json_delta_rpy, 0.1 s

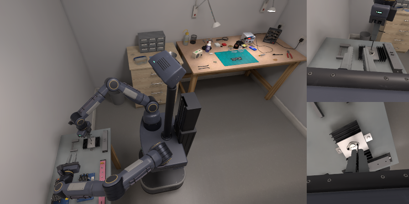R 556 -68 91, 0 0 -100, -34 -94 0, 2. L 625 94 143, 1 -97 -25, -100 -1 0, 20. Base. Camera 179 595 1150, -11 -65 -75, -98 18 0

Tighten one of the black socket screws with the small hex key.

{"right": {"position": {"x": 0.5, "y": -0.2, "z": -1.6}, "rotation": {"roll": -0.1, "pitch": 0.0, "yaw": 2.5}, "grip": 0.00}}
